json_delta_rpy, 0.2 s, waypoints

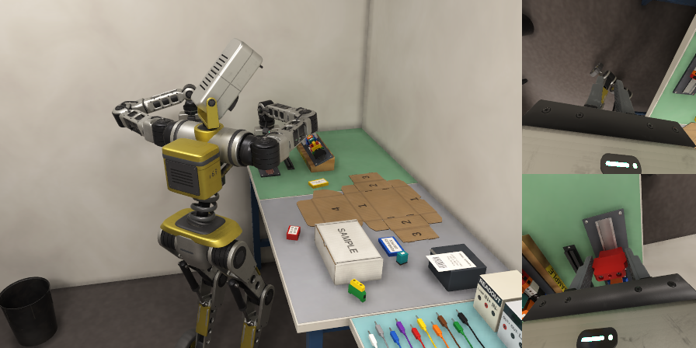R 483 31 92, 0 0 -100, -64 77 0, 55. L 309 303 174, 0 0 -100, 55 -84 0, 21. Base. Camera -1124 -938 896, 76 48 -44, 52 -86 -4

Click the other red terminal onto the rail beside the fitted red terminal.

{"right": {"position": {"x": 0.3, "y": 0.4, "z": -15.5}, "grip": 0.41}, "left": {"position": {"x": -0.1, "y": 0.0, "z": 0.0}}}
